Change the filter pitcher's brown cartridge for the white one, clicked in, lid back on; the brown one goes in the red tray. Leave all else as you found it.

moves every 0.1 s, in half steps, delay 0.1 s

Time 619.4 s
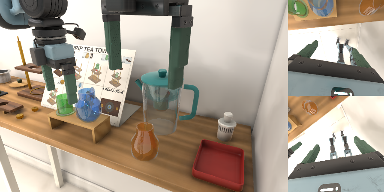C524 R499523321500600500573501431110e509424258 L448552366500600500572501431110e374498387

hold
B500501500
B502504499
B503508498
B505512497
B506516496
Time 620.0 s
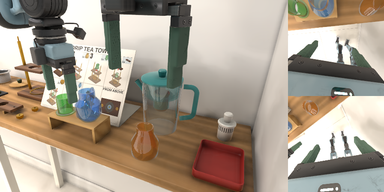C524 R499523322499600500572501431110e507424261 L447552368499600500572501431110e374498390

B508520495
B509523494
B510526493
B512529492
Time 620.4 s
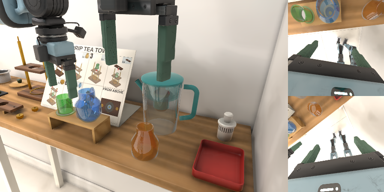C524 R495523330500600500571501430110e503424269 L445552377499600500571501430110e372498401

B513531492
B513533491
B514535491
B515536491
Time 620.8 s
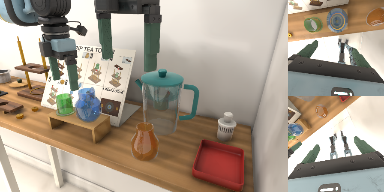C524 R490523344500600500569501428110e497424282 L441552392499600500569501427110e369498417

B515537490
B515538490
B515538490
B515537490
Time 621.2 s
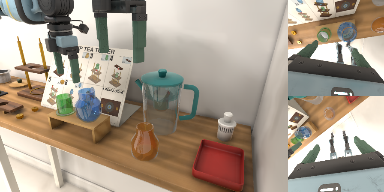C524 R486523357500600500567501426110e490424296 L439552406499600500567501426110e366498435

B515536490
B514535491
B513534492
B512532492
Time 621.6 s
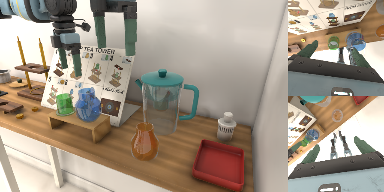C524 R482523371500600500565501424110e484424310 L436552422499600500565501424110e365498452

B512529492
B511526493
B509523494
B508520495
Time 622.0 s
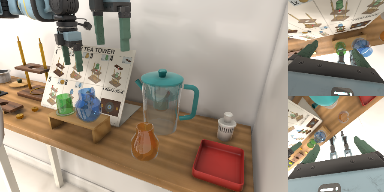C524 R479523382500600500563500423110e480424320 L434552434500600500563500422110e363498465

B507516496
B505513496
B503509497
B502505499
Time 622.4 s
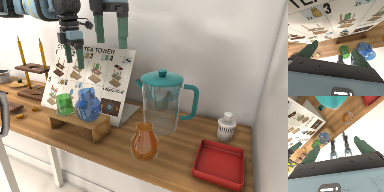C524 R477523389500600500562500422110e478424325 L433552441500600500562500421110e363498472

hold
hold
hold
hold
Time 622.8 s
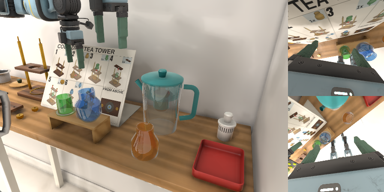C524 R477523389500600500562501422110e478424326 L433552441500600500562501421110e363498472

hold
R514504501e519508497
R530510502501502497494e537516494
R557518501501504497500e558530494
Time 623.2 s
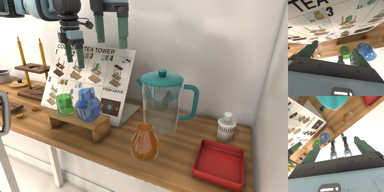C524 R479524389500600500562500422109e482426325 L433552441500600500562500421110e363498472

R579524503503504496495e577542487
R594532507504506495500e586556486
R601534507503506494494e585562482
R605532506503506494500e582570479 Le500502500
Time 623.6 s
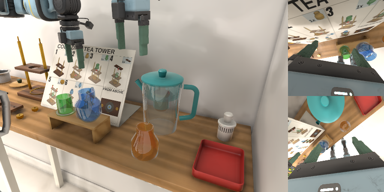C524 R500530390503600503559500419093e500437322 L433552441500600500562501421110e363498472

R605534506503506494495e575574476
R606532507505506493500e566576479
R605536506503506494495e558580481
R603532506505506493500e548578484
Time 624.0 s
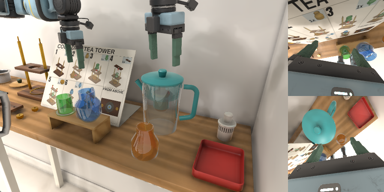C524 R520537392507600505555500417083e515454317 L433552441499600500562501421110e363498472

R605534506503508494494e533566494
R604534508503506494500e524562503
R602532509505506493495e519562506
R601534507505506493500
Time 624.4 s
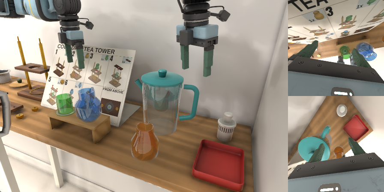C524 R544544393512599507551500414072e521469317 L433552441500600500562501421110e363498472

R596538506503506494494
R581554507503506494500
R566566508504506491496
R545574508504504491500
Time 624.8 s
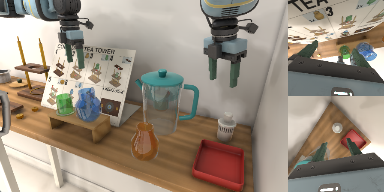C524 R564555394517598509546500411062e521482323 L433552441500600500562501421110e363498472

R529576507503504494500
R516560505
R507538505503502496500
R502516504
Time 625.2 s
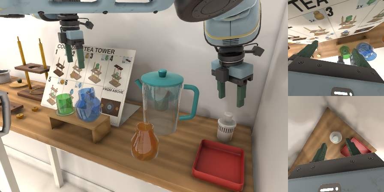C524 R570569394521597510544500410062e520491326 L433552441500600500562501421110e363498472

R500506500
hold
hold
R502508504500500500494
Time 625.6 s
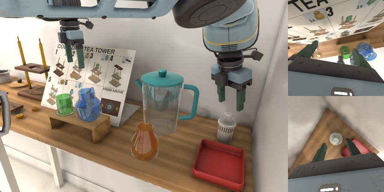C524 R570571394522597511543500410059e520492326 L433552441500600500562501421110e363498472

R506518506500500500490
R506536508
R506548508
R505550504
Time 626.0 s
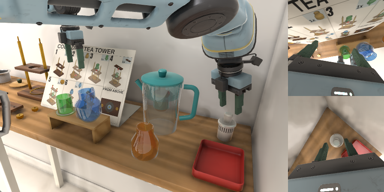C524 R571579396521597510543500410052e518499330 L433552441499600500562501421110e363498472

R503542501
R500530500
R498518501
R500508500
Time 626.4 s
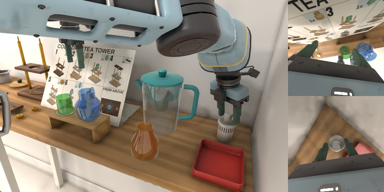C524 R571585396522597510543500410052e516504333 L433552441500600500562501421110e363498472

hold
hold
R500500500500500500460
R500500500500500500460
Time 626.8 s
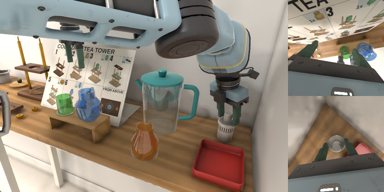C524 R572585396522597511543500410036e516505333 L433552441500600500562501421110e363498472

R500500500500500500460
R500500500500500500471
R500498500
R499490498
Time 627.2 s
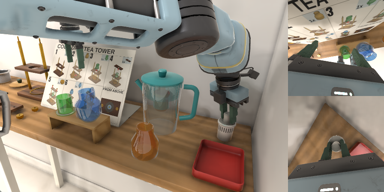C524 R571585396522597510543500410026e516505333 L433552441500600500562501421110e363498472

R496478497
R485458490500498500500
R468444483
R454440472500496500500
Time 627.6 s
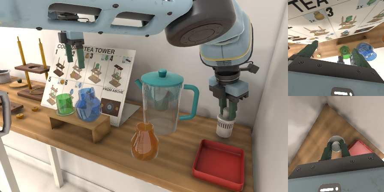C524 R567575393522597511544500410026e521495326 L433552441500600500562501421110e363498472

R439446467
R428454461498496501500
R416462456498496501500e519458429
R408466451499496503500e515472426
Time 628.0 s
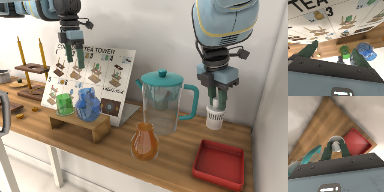C524 R550566384522597511547500412026e525481311 L433552441499600500562500421110e363498472

R408468449501494502500e509466436
R408464454500494500500
R405474453498496501500
R404472465500496500500
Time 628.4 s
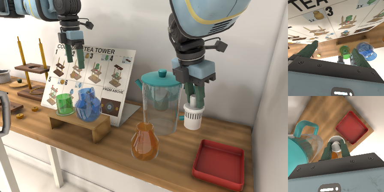C524 R532559375522597512551500414026e526473299 L433552441500600500562501421110e363498472

R400482478499494503500
R396490496498494501500
R396496512500494500500e488482550
R394500522500494500500
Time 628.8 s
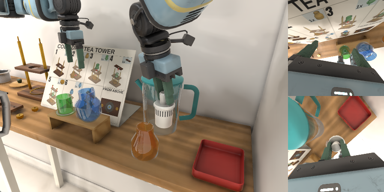C524 R507557374521597513555500416026e525469303 L433552441499600500562501421110e363498472

R393500525500494500500
R395504524501494502500
R399508522501494502500
R415520520500494500500
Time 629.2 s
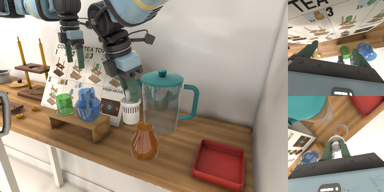C524 R484558379520597514558500419026e520469319 L433552441500600500562501421110e363498472

R438536515e476518562
R462540509500496500500
R483534502
R496522500
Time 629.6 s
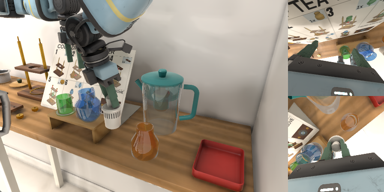C524 R477566381520597514560500420026e517474329 L433552441500600500562501421110e363498472

R500508500
hold
hold
R500508500
R500518500
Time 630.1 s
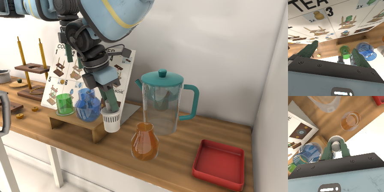C524 R477567381520597515560500420026e517475330 L433552441500600500562501421110e363498472

R498534501
R498546501
R499556498
R499556498
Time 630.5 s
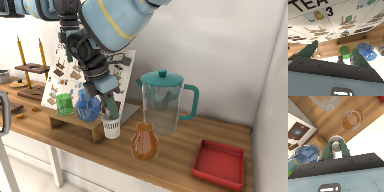C524 R476577381520597514560500420026e517482332 L433552441500600500562501421110e363498472

R500546500
R500534500
R500520500
R499512498500498500525
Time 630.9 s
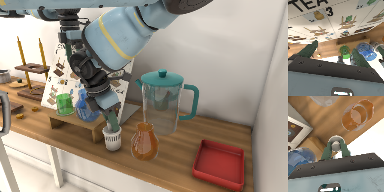C524 R477585381520597514560500420026e516488334 L433552441500600500562501421110e363498472

hold
hold
hold
R500500500 L502498499499500498500
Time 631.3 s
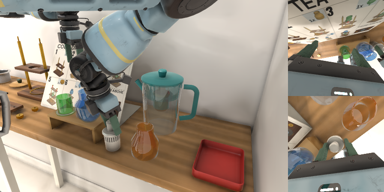C524 R476585381519597515561500421051e516489334 L433552441500600500562501421110e363498472

R500488500 L506494494501504497500
R503470501 L513488491504508495500
R507442505e502450490 L526476481506516490500
R513422511502498499503e502434483 L538466473509524486500
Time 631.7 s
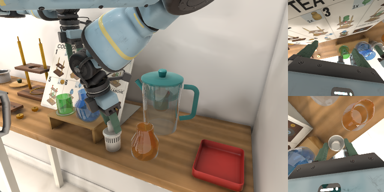C524 R477579381519597515561500421051e517483333 L436549439504600502557500418110e366497472

R526410523504496498500 L543460466509528484500
R538408530503494496503 L547460464509528484500
R548408536503492496500 L550462462510530481500
R552414543503492496500 L553470458508530480500
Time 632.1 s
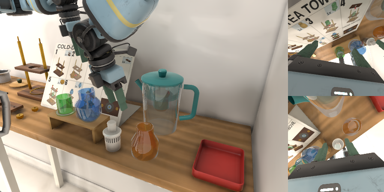C524 R485559387521596518565500424055e517469326 L446540431518598508537500407110e375495472

R559422548504494495500 L554480458507530478500e540492495
R564430552504492495503 L558488456505530479500
R573442556504492495500 L559496453505530479500
R578458561504492495500 L558502451502530478500
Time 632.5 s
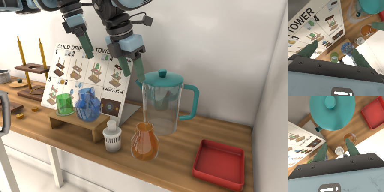C524 R499543399523595523569501427058e517464321 L459537421535594506515501401110e385495471

R577468559503494494500e496500509 L552502457501526481500
R568476555504494495500e494502514 L544500463501522484500
R550484544503494496500 L530500475501516488500
R532492526 L516500487499508494500
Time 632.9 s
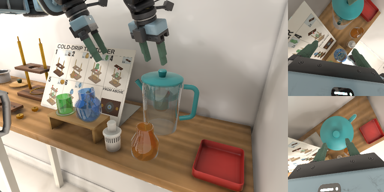C524 R513538410524594526572500431058e517465324 L468538413546589500498501400110e391497469

R516496512 L506500494
R505498504502500499500
hold
R499500498
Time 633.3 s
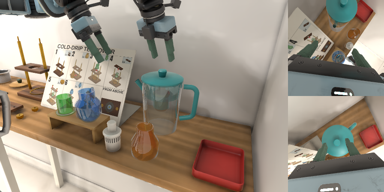C524 R516537412525593526572500431058e516465325 L469538412547588499497500400110e391498469

R499502498
R501510502
R503520501502500499494
R503534501
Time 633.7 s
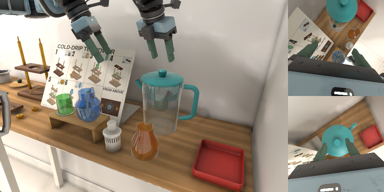C524 R516539412525593527572500431052e517466325 L469538412547588499497500400110e391498469

R503544501
R504546503
R501540502
R500528500
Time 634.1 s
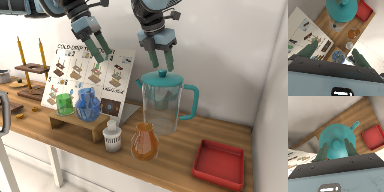C524 R516549412525593527572500431052e517471327 L469538412547588499497500400110e391498469

R500516500
R500508500
hold
hold
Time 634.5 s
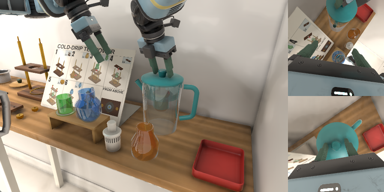C524 R516551412525593527572500431052e518473327 L469538412547588499497500400110e391498469

R500500500500500500460
R500500500500500500460
R500500500500500500460
R500500500500500500470
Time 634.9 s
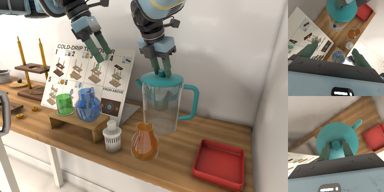C524 R516551412525593527572500431029e518473327 L469538412547588499497500400110e391498469

R500498500
R500492500
R502482499
R508466498
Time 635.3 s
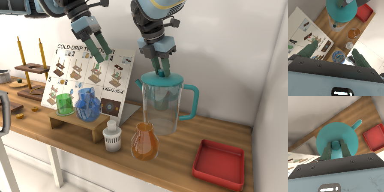C524 R516549412525593527572500431028e518472326 L469538412547588499497500400110e391498469

R518456495
R541458492
R568468487
R588484483500502500500
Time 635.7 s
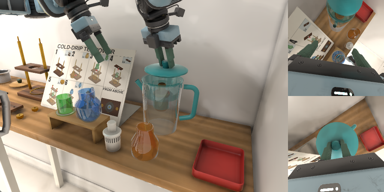C524 R523541411525593527572500431028e519469322 L469538412547588499497500400110e391498469

R600496479e515510472
R604500479
R604500479
R604504479
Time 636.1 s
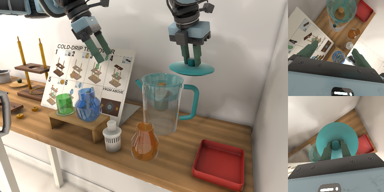C524 R545540406526593527572500430028e522473316 L469538412547588499497500400110e391498469

R600512479
R590526482 L500500500
R572544487
R545568492499502498500
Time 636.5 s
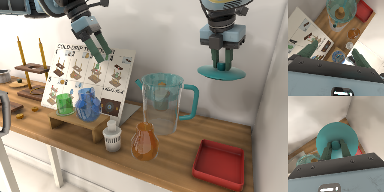C524 R566544402525593527572501430028e524481317 L469538412547588499497500400110e391498469

R522586495
R508600498
R503604501
R500598500
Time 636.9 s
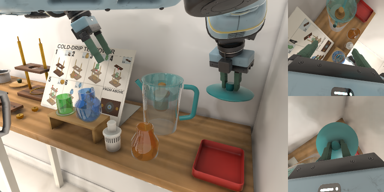C524 R571564401526593526571500430028e523494321 L469538412547588499497500400110e391498469

R498586501
R500562500
R500540500
R500518500
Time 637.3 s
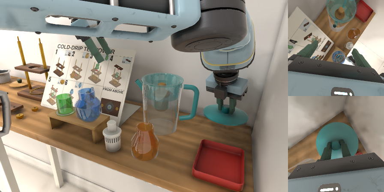C524 R571581401526593526571500430028e521503324 L469538412547588499497500400110e391498469

hold
R500498500
hold
R500500500
R500510500
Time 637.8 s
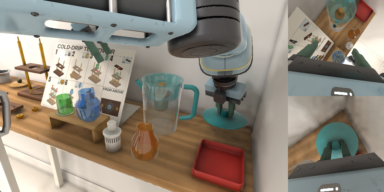C524 R570582401526593526571500430028e521503324 L469538412547588499497500400110e391498469

R500524500501502502500
R500542500
R498554501
R498552501
